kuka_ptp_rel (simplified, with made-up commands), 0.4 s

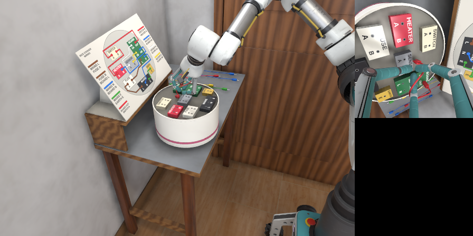R joints 144 21 -124 112 95 -79 122, 674 -121 960, 38 -34 -86, 64 -58 51, 7, tips 0 -10 199, 8 5 200, -9 5 199. Torso joints 197. Base. Camera 351 764 1553, 29 -73 -61, -94 -32 -7

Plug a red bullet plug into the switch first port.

PTP_REL {A1 0.27, A2 0.21, A3 0.23, A4 -0.07, A5 0.27, A6 -0.30, A7 -0.36}
GRIP(12.3)
SET_thumb({thumb_x 0.0, thumb_y -2.2, thumb_z 0.1})
SET_index({index_x 2.7, index_y 1.6, index_z -0.1})
SET_middle({middle_x -1.8, middle_y 0.9, middle_z -0.1})
